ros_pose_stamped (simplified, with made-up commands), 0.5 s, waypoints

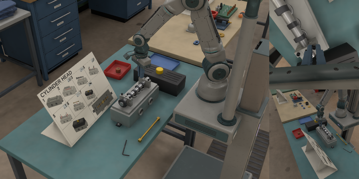R 434 105 159, 1 0 -100, 93 -38 1, 8. Camera -290 1296 1144, 43 -66 -61, -84 -54 0
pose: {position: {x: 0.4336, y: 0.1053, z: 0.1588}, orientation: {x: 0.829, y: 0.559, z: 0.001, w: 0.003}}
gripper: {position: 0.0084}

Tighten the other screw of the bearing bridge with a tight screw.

pose: {position: {x: 0.4329, y: 0.1070, z: 0.1582}, orientation: {x: 0.415, y: 0.910, z: -0.001, w: 0.000}}
gripper: {position: 0.0224}
